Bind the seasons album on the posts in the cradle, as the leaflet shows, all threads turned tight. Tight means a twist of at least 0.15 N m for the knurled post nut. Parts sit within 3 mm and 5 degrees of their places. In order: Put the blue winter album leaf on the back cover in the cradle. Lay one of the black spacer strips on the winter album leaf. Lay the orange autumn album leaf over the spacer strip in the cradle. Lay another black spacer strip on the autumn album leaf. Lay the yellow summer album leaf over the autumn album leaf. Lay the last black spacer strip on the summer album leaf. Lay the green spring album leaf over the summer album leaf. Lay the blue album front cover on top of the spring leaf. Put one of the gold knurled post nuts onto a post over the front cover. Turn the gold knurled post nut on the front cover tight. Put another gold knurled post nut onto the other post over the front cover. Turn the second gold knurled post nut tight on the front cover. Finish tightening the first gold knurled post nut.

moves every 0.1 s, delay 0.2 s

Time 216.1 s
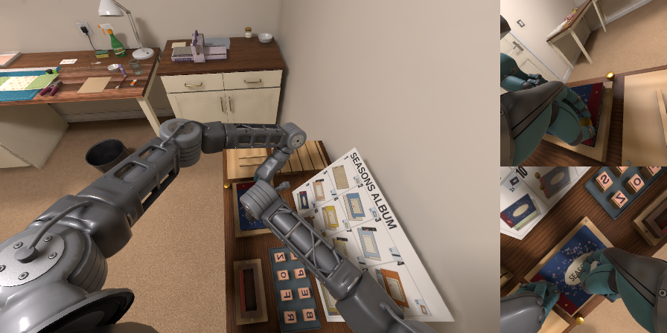C555 R500655325477555580515583447000t533578594i529611620m505540564r490537558e557601229 L510665347500600500573500568015t520466624i524436625m505437625r490458557e453593331 E548555

Ri501508496 L500500500
L500500500i500499500
Ri500508497 L500500499500485500500
Ri500507497 L499500498500463500500e482501503
L497500498500446500500t498503500m501501500r500500503
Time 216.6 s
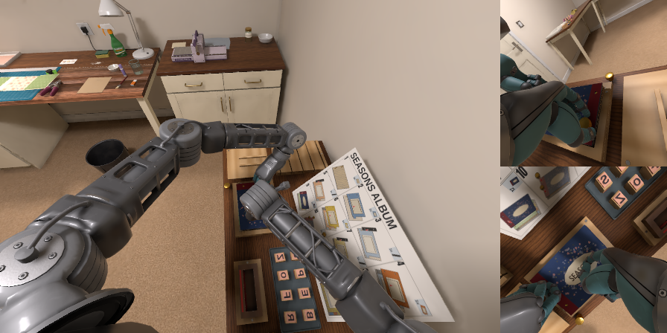C555 R500655325477555580515583447000t533578594i529611620m505540564r490537558e557601229 L511665347500600500573500569022t521469624i524432625m505433625r491459558e453593331 E548555

Ri501508497 L498500499500441500500t494502500i499501500m501500500r499501508
L499500498500439500500t495498500i499505500m501504500e450502504
L500500498500440500500
L499499499499465499500t499497501i500505500
L499500500499504499500t500501500i500501500m500499500
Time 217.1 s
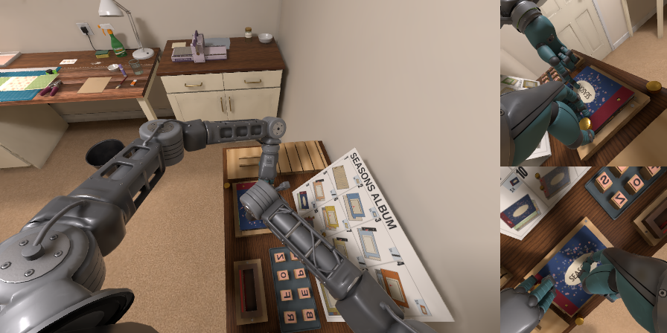C555 R500655325477555580515583447000t533578594i529610622m505540564r490537558e557601229 L510665347499600501487499599021t516471624i524435625m506435625r490460565e433594334 E548555

L501500501500534499500t501490497i499505498m500505498r500499499
Ri500508496 L502500501500544500500t502482494i499508497m500509497r500500497e541499499
L501501500500545500500t502479493i498511496m500511496
L501500500500545501500t501478492i498513496r500500497
L500500500500545501500t499482493i498512496m500508496r500500497
